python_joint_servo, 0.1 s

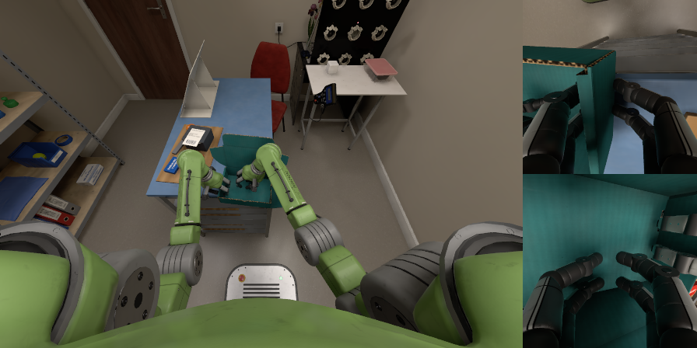R joints -23 -10 66 41 52 -100 -37, 503 80 870, 8 42 -90, -4 91 42, 15, tips 18 -16 147, 18 15 147, -18 15 147, -18 -15 147. L joints 6 -28 72 57 56 -121 -59, 471 177 862, 8 -24 -97, 14 97 -22, 5, tips 19 10 145, 18 -11 145, -18 -11 146, -18 10 144. Torso joints 738. Base. Head 0 57. Camera 103 1 1572, 54 0 -84, 0 -100 0
right.servo_j([-0.403, -0.176, 1.154, 0.719, 0.905, -1.746, -0.649])
right.gripper.move(0.015)
right.move_thumb(0.018, -0.016, 0.147)
right.move_index(0.018, 0.015, 0.147)
right.move_middle(-0.018, 0.015, 0.147)
right.move_ring(-0.018, -0.015, 0.147)
left.servo_j([0.103, -0.486, 1.256, 1.003, 0.972, -2.112, -1.034])
left.gripper.move(0.005)
left.move_thumb(0.019, 0.010, 0.145)
left.move_index(0.018, -0.011, 0.145)
left.move_middle(-0.018, -0.011, 0.146)
left.move_ring(-0.018, 0.010, 0.144)
torso.move(0.738)
base.move(0.000, 0.000, 0.000)
head.move(0.002, 0.998)

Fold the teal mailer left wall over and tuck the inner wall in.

right.servo_j([-0.439, -0.243, 1.245, 0.765, 0.878, -1.759, -0.499])
right.gripper.move(0.018)
right.move_thumb(0.018, -0.018, 0.147)
right.move_index(0.018, 0.016, 0.147)
right.move_middle(-0.018, 0.016, 0.147)
left.servo_j([0.151, -0.489, 1.258, 0.993, 1.045, -2.112, -1.070])
left.gripper.move(0.000)
left.move_thumb(0.019, 0.009, 0.144)
left.move_index(0.018, -0.005, 0.142)
left.move_middle(-0.018, -0.007, 0.143)
left.move_ring(-0.018, 0.002, 0.140)
